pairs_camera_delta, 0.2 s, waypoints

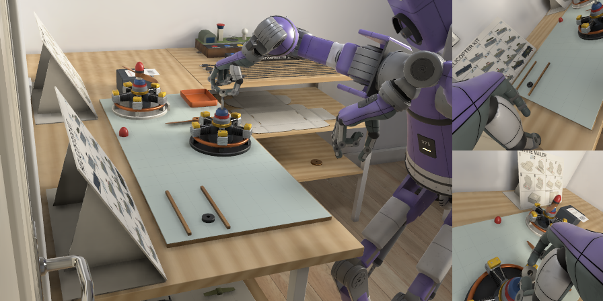R -11 -159 1536, -20 95 25, -80 -30 52, 11, tips 17 28 107, 18 63 107, 6 45 63, -10 43 56. L 256 6 1105, -6 90 43, 98 13 -15, 18, tips 15 -25 125, 15 -70 126, 6 -44 74, -10 -40 66. Base. Camera 675, 6 -90 -43

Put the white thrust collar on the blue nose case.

R: position x=-1 y=+1 z=+0 rotation rx=-1.7 ry=-1.9 rz=+3.7 grip=-11 thumb thumb_x=+0 thumb_y=+3 thumb_z=-2 index index_x=+1 index_y=-6 index_z=-2 middle middle_x=+0 middle_y=-1 middle_z=+0 ring ring_x=+0 ring_y=+0 ring_z=+0 | L: position x=+0 y=+1 z=+0 rotation rx=-0.1 ry=+0.4 rz=+0.2 grip=-1 thumb thumb_x=+0 thumb_y=+0 thumb_z=+0 index index_x=+0 index_y=+1 index_z=+0 middle middle_x=+0 middle_y=+1 middle_z=-1 ring ring_x=+0 ring_y=+0 ring_z=-1 | base forward=+0 left=+0 turn_left=+0.0
